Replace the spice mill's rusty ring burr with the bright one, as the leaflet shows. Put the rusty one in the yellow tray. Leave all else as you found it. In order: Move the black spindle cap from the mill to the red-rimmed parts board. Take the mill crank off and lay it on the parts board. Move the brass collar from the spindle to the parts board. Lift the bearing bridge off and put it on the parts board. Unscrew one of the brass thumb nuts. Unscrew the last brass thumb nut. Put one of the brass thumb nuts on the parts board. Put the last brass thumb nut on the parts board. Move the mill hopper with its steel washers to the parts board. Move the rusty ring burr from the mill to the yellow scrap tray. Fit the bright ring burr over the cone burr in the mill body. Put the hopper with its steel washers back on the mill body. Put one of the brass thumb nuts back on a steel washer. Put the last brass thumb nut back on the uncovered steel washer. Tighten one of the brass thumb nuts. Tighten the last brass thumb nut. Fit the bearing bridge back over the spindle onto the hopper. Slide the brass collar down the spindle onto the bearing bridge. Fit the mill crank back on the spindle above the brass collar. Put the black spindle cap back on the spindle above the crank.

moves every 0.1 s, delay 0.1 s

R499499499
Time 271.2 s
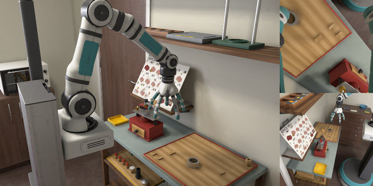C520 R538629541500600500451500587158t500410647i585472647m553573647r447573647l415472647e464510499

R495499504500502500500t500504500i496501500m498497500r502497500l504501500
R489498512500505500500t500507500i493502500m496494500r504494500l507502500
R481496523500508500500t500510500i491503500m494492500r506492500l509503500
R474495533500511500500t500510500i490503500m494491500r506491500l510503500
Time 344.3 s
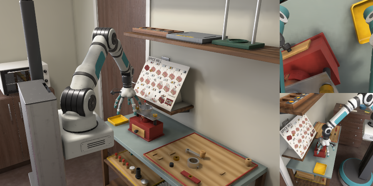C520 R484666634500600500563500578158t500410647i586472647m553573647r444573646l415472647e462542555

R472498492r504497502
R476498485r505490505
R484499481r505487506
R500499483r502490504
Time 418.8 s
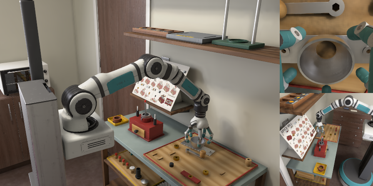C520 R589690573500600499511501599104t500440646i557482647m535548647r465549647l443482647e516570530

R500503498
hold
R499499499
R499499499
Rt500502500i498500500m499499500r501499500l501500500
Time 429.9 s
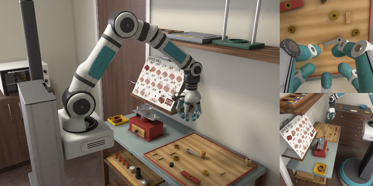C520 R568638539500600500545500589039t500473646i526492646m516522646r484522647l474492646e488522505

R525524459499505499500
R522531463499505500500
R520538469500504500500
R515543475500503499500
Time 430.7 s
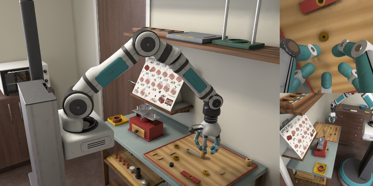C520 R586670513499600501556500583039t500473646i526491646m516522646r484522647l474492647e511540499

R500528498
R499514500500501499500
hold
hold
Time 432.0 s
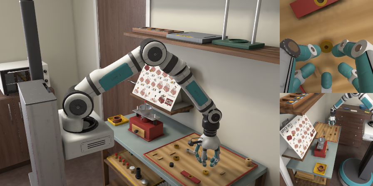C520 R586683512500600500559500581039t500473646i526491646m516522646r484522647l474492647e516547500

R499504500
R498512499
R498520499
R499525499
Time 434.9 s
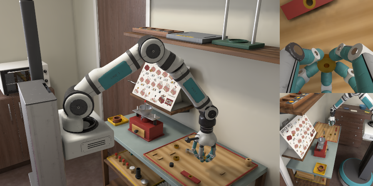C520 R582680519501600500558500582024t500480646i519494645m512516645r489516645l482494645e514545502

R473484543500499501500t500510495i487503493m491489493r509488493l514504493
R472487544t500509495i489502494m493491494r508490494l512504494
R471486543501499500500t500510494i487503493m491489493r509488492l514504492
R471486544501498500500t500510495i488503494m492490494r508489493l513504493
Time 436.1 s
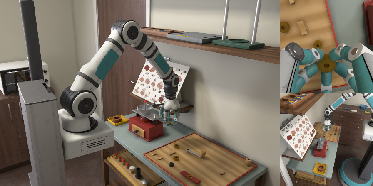C520 R545661578501600500554500584023t500480646i519494645m512516645r489516646l482494645e489531526

R472487543500499501500t500510495i488503494m492490493r509489493l512504493
R472487543t500509496i489502495m492491494r508490494l512503494
R474488540501499500500
R479490532501499500500t500510495i488503494m492490494r509489493
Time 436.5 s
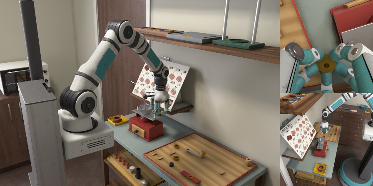C520 R533656597500600499553500585024t500480646i519494645m512516645r489516646l482494645e482531533

R485492523t500509495i489503494m492491494r508490493
R492495511l511504494
hold
hold
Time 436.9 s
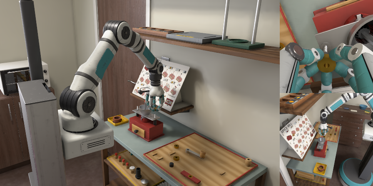C520 R527654606500600500553500585024t500480646i519494645m512516645r489516646l482494645e479532537

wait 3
R499499498
hold
R500498498
hold
hold
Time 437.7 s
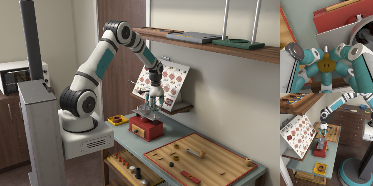C520 R527654606500600500553500585024t500480646i519494645m512516645r489516646l482494645e479532537

R500506498500500501500
R500512498
R500512498500500501500
R500508498
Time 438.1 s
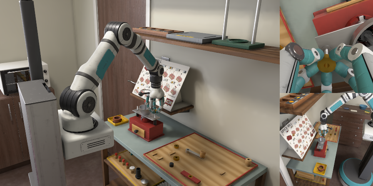C520 R528657605499600500553501585024t500480646i519494645m512516645r489516646l482494645e480534538

R499506498
R499505498
hold
R500503498t501511495i487503494m491490493r509489493l513503493
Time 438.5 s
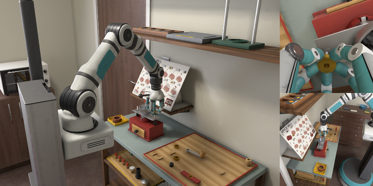C520 R527660605499600500553501585023t500480645i519494645m512516645r489516645l482494645e481535539

Rt501512493i485503492m489488491r510487491l515504491
Rt501514493i483504491m488486490r512486490l517505490
Rt501510494i488503493m491490493r509489492l513503493
R499502499t501509496i489502495m492491494r508491494l511503495
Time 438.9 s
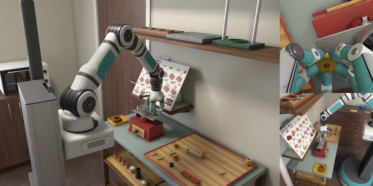C520 R528661605499600500553501585023t500481645i519494645m512516645r489516645l482494645e481536540

R499506499499500500500t501510495i488502494m491490493r509490493l512503494
R499508498t501509495i489502495m492491494r508490494l511503494
R499506498t501511494i487502493m491489492r510489492l513504492
R499503498t501512493i485503492m490487491r511487491l515505491
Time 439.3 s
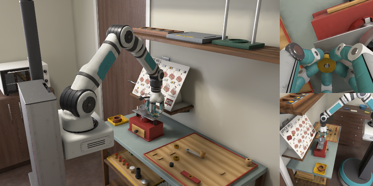C520 R528664605499600499552502585024t500480645i519494645m512516645r489516646l482494646e482537541

Rt501513493i484504491m489486490r512485489l517505490
R499500498500500501500
Rt501513493
Rt501513493i484503491
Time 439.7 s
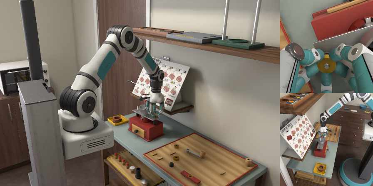C520 R528664605498600499552502585023t500481645i519494645m512516645r489516645l482494645e482538541

Rt501510495i488502494m491489493r509489493l513504493
Rt500503498i496501498m497496498r503496498l504501498
R498499498t500499500i501500500m500501500r500501500l499500500
hold
Rt500499500m501500500r500500499
Ri501499500m501500500r500500499l500499500
Rt500497500i503499500m502502500r499501500l498499500
Rt500497500m502503500r498502500l497498500
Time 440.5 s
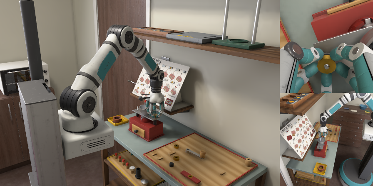C520 R528664605498600499552502585028t500479645i521494645m513518646r487518646l480494646e482538541

R500499499m502502499
Rm501501500
Rt500499500r499501500l498500500
Rt500498501i502499501m501501501r499502501l498500501
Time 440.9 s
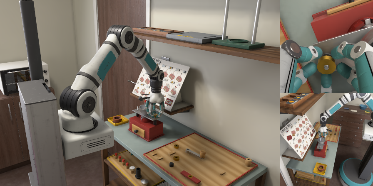C520 R527664605498600499552502585034t500476645i523493645m515520645r485520646l477492646e482538541

R500498498t500497501m501501501l497499501
R500497498m501501501
R499495499i502499501r499501500
R499488499m501501500
R501481498500498500500
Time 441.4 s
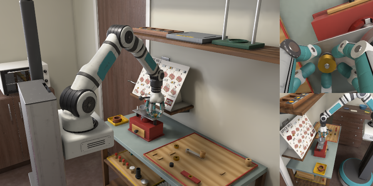C520 R527663605498600499552502585037t500473646i525492646m516521646r484522647l475492647e482537541

R505482492500494500500
R511488486501491500500
R518501479501490499500
R523512473500489499500
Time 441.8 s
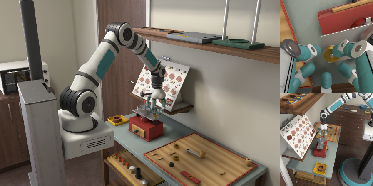C520 R530657603498600499545501589039t500473646i526492646m516522646r484522646l474492647e482534537

R526517468500487500500
R528518467500487500500
R528519465500487499500
R528519466501486499500
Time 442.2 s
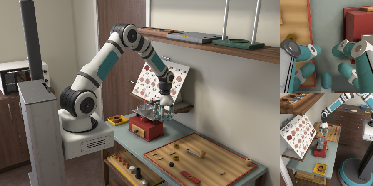C520 R543665588499600499526501597039t500473646i526492646m516522646r484522646l474491647e490536533

R526518468501486499500
R524518472500487499500
R518520478500489499500
R513522484500491499500
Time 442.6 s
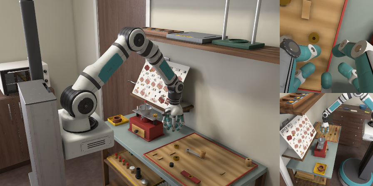C520 R554673577499600500507500600039t500473646i526492646m516522646r484522646l474491647e496540530

R507521490500493499500
R503519494500494500500
R500511498
R500503499
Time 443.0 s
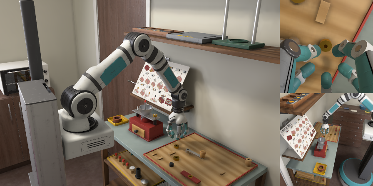C520 R557682572500600500495500600039t500473646i526492646m516522646r484522646l474491647e502545530

hold
hold
R500507499
R500517499
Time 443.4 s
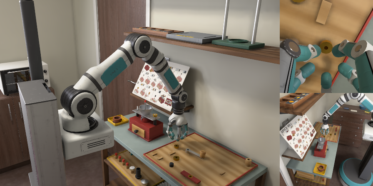C520 R558684572500600500495500600039t500473646i526492646m516522646r484522646l474491647e502546530

R500524499
R500525499
R500519499
R500511498
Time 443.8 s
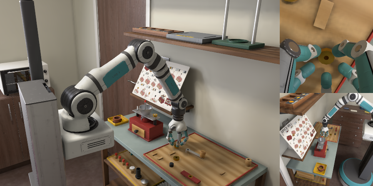C520 R558694572500600500495500600039t500473646i526492646m516522646r484522646l474491647e505553533

R499508498
R499507499
hold
R500500499
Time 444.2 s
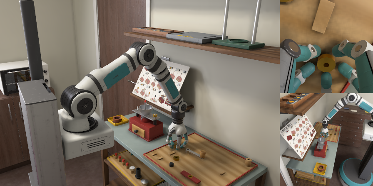C520 R558698572500600500495500600039t500473646i526492646m516522646r484522646l474491647e507556534

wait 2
Rt500503500i497501500m498498500r502498500l503501500
Rt500505500i495501500m497497500r503496500l505502500
hold
Rt500505500i495501500m497496500r503496500l505502500
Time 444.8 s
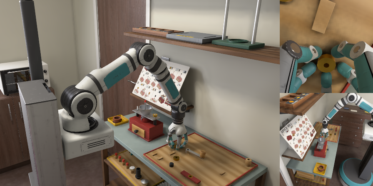C520 R558698572500600500495500600032t500477646i522493647m514520646r486519646l478493647e507556534

Ri496501500m498496500r503496500
Rt500501499i498501499m499498499r501498499l503501499
Rt500506497i490503495m495493496r506492495l510503495
Rt500512493i483505490m491487491r510486490l517505490
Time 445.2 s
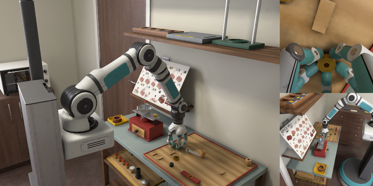C520 R558698572500600500495500600027t500479646i520493647m513517646r487517647l480494647e507556534

R500495499t500514493i481506489m489485490r511484489l519506489
R500488499i481506489l518506489
R499477499
R498464499
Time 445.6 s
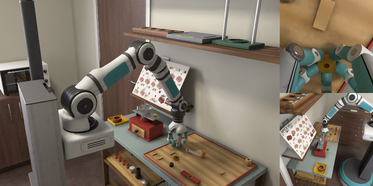C520 R558695572500600500495500600023t500481645i519494646m512516645r489516645l482494646e506554533

R498454500i481505489
R496450503500499500500
R493449507
R490450510
